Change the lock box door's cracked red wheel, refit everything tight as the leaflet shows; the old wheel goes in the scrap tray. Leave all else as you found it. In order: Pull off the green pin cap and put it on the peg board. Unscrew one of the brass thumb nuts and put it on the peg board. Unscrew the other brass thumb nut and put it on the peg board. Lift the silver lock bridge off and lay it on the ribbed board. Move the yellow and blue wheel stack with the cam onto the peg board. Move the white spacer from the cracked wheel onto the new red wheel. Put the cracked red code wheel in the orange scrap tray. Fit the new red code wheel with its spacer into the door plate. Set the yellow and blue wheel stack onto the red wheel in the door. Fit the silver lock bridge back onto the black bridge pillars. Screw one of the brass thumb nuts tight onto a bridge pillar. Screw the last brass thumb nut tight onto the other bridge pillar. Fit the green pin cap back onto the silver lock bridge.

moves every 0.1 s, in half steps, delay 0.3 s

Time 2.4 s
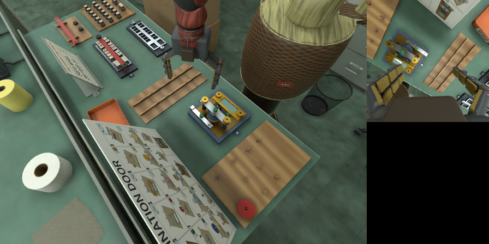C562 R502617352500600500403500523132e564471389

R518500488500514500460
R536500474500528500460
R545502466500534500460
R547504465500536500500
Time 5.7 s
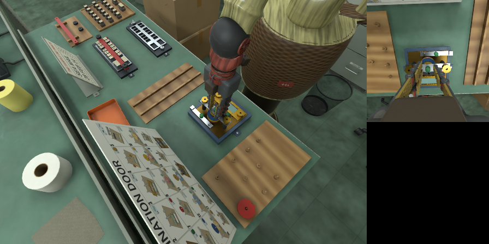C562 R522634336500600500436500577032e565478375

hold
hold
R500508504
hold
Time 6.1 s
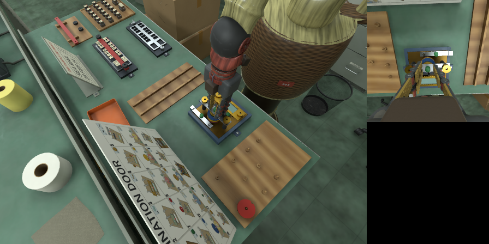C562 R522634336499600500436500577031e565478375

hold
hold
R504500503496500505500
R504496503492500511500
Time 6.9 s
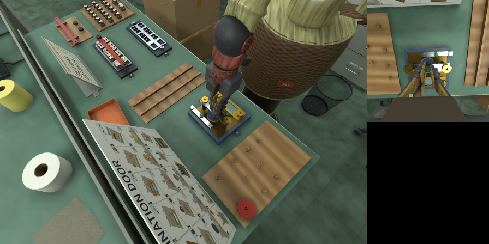C562 R522634336495600496436500577013e567476377

R500492500509500488500
R500494500509500488500
R503494501505500493500
hold
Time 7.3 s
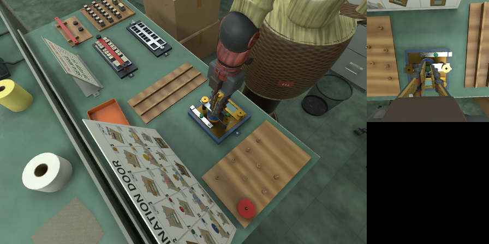C562 R522633336494600495436500577013e568476377

R504496503500500500500
hold
hold
R503480501
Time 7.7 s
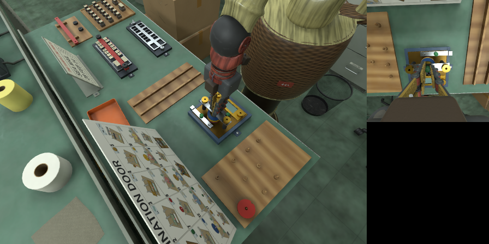C562 R522633336500600500436500577013e566477376

R507462501
R528458496
R552466490
R573482483
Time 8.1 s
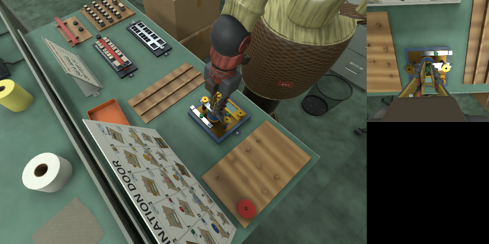C562 R522630336500600500436500577013e568475377

R589500479
R595512478
R595516478
R594522480
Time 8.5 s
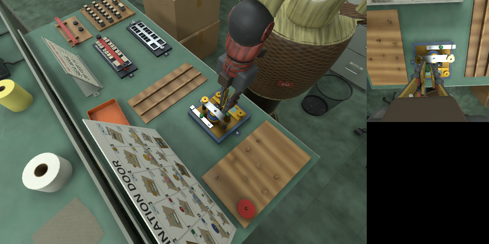C562 R531625334499600500436499577013e574471379

R590526481
R586538482
R578550485
R555564488
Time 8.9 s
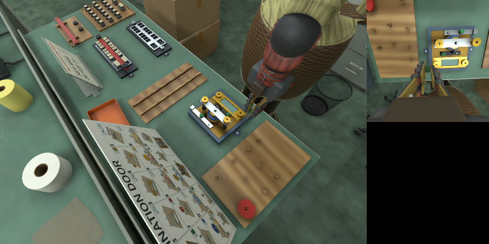C562 R554630328499600501436499577013e585471373

R531570494
R512558498
R501540502
R498522505
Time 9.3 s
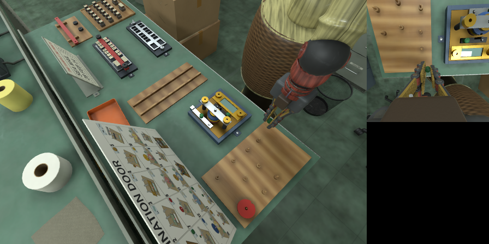C562 R569642325499600501436499577013e587479363

R500510504500500500514
hold
R500500500
hold
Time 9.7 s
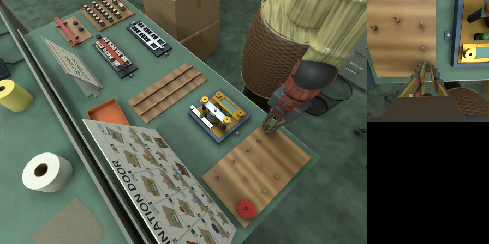C562 R570650325500600500436500577013e585483359

hold
hold
hold
hold
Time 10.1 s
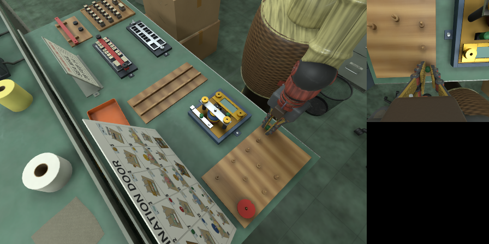C562 R570650325500600501436500577018e585483359

hold
R498486501
R498472501
R501456502
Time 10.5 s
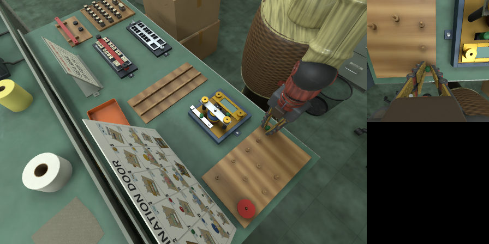C562 R570650325500600501436499577025e585483358

R500446504500500500509
R489434504500502500500
R470428503500506500500
R440430503500508500500
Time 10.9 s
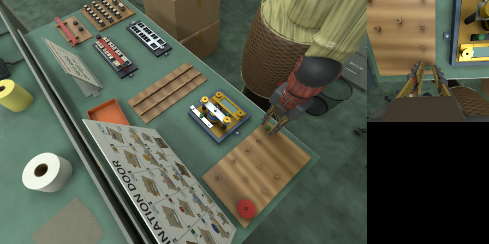C562 R570644325500600500436500577027e588477364

R415440503500508500500
R402454504502508499500
R395468505502508499500
R395480505501508502500
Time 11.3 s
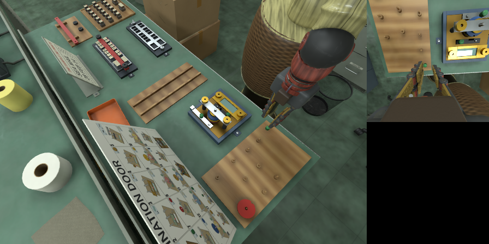C562 R561629325500600500439500579031e586470374

R403492505501508502500
R432508505501506502500
R462522505
R486520503
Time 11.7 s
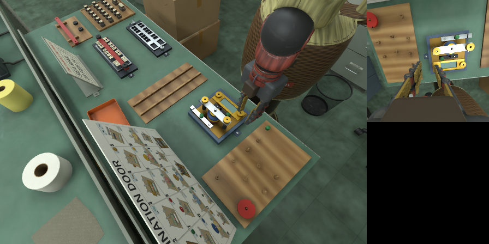C562 R538623325501600500444500583036e577472375

R498508501499500503500
hold
R504498503
R503498501
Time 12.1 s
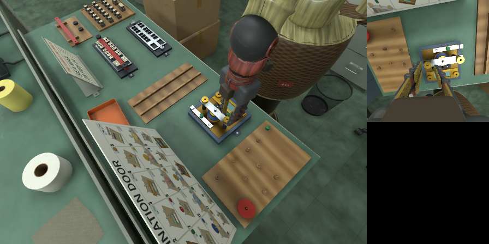C562 R530627326501600501446500584036e572475373

hold
hold
hold
R503506501
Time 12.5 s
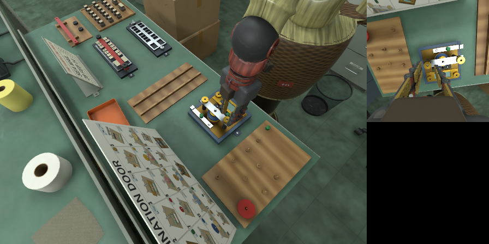C562 R531627326500600500446500584036e572475373

R501514502
R501520502
R501518502
R503512501
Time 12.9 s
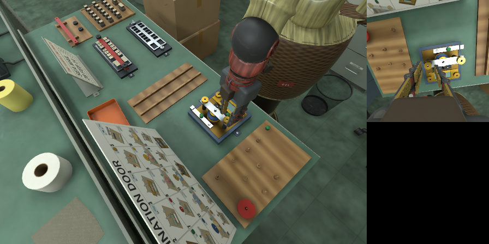C562 R531629325500600500446500584036e572476372

R503504501500500500464
hold
R504498503
hold
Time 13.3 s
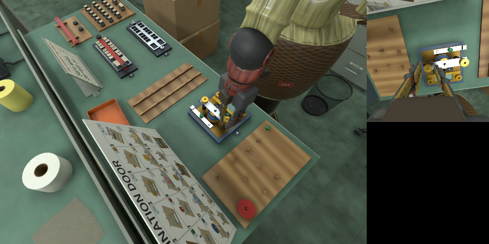C562 R530633325500600500446500584036e570478371

R501498502
hold
hold
hold
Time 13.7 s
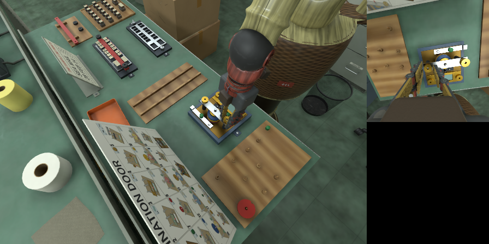C562 R531633325500600500446500584027e570478371

hold
R503498501498456501500
R503498501498412501500
R503498501500394500500
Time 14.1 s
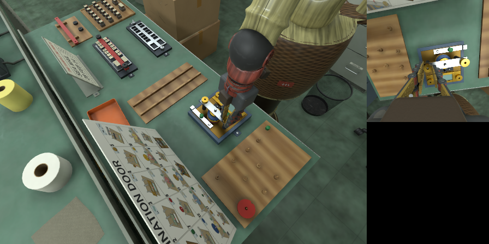C562 R531633325500600501446500584022e570478370

R503498501500392500500
R503498501500394500500
R503498501500394500500
R503498501500394500500
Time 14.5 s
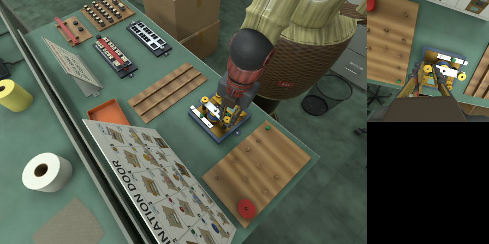C562 R530633325500600500407500536022e570478371

R503498501500394500500
R504498503500394500500
R504498503500394500500
R504498503500394500500
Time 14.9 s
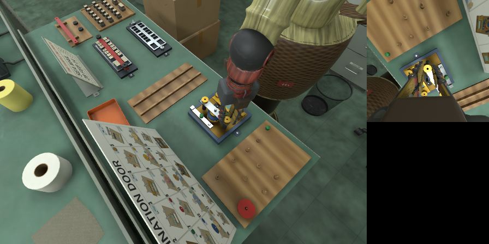C562 R530633325499600500409500458022e570478371

R504498503500394500500
R504498503500392500500
R504498503500392500500
R505498504500394500500
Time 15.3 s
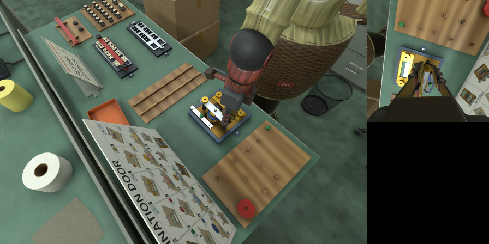C562 R530633325499600500458500409022e570478371

R505498504502402499510
R503498505502438499500
R503498505500478500500
hold
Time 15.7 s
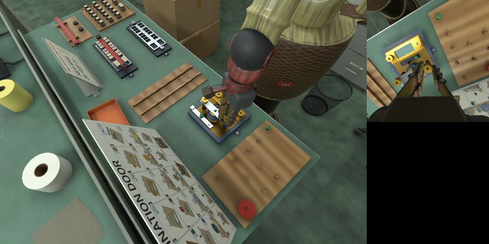C562 R530633325499600500545500411022e570478371

hold
hold
hold
R502496499
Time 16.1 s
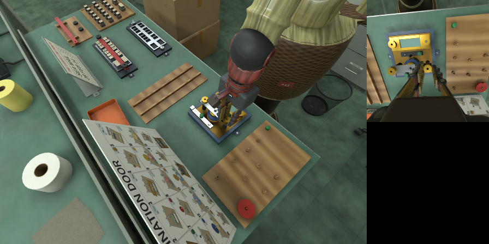C562 R531633325499600500561500421025e571478371

R502496499500508500500
R503496501500544500500
R501496502500582500500
R501496502500598500500
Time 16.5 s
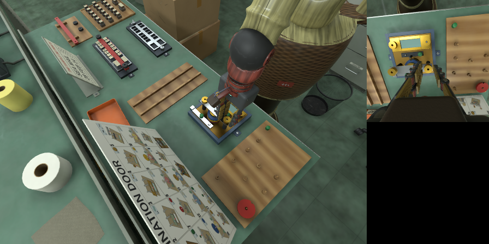C562 R531633325500600500560500420033e570478371

R501496502500602500500
R503498501500604500500
R503498501501604502500
R503496501501602502500
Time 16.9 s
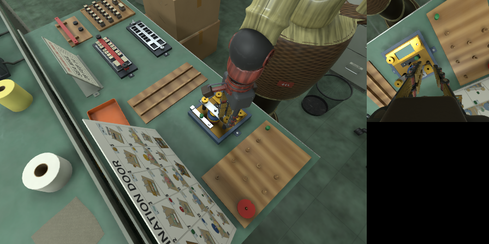C562 R530633325500600500504500400033e570478371

R503496501500602500500
R502496504500602500500
R502498504500604500500
R501496502500604500500
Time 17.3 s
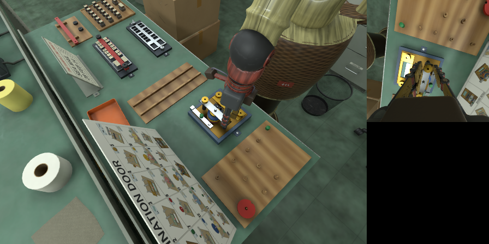C562 R531633325500600501440500420033e570478371

R503496501501602502500
R503496501501602502500
R503498501500602500500
R501498502498604501500
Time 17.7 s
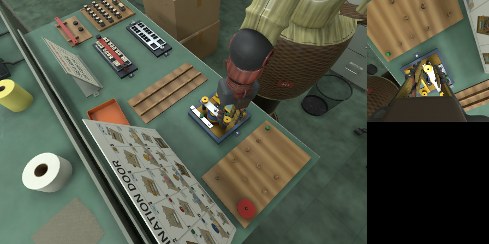C562 R530633325500600500401500486033e570478371

R501498502500604500500
R502496504500602500500
R503496501500602500500
R503496501500602500500
